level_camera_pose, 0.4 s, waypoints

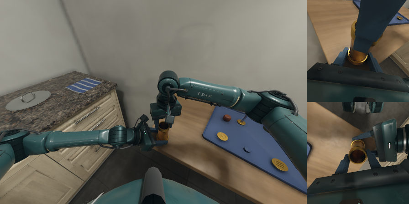R 44 361 281, -1 100 -1, -97 -1 -25, 50. L 40 435 276, 81 50 31, 36 0 -93, 57. Base. Camera 454, 0 63 78, 100 0 0
R511590320499600499403499475050 L510609319581550531536500407057 B500500500

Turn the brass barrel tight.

R511590320499600499401499483044 L510609319581550531536500407047
